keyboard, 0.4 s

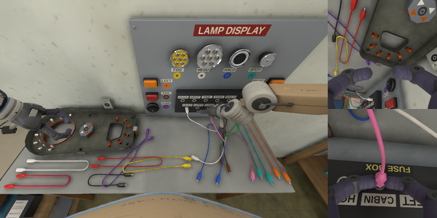R 229 497 395, -4 77 63, -100 0 -7, 8, tips 0 -15 130, 0 10 130. L -341 394 239, 38 90 22, -50 0 87, 26, tips 0 22 130, 0 -21 131. Base. Head 0 50. Camera 1469, 0 77 64, 100 0 0

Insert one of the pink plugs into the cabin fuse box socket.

R> r2 w7 x8 thumb 0 6 -5 index 0 -8 -7 L> x1
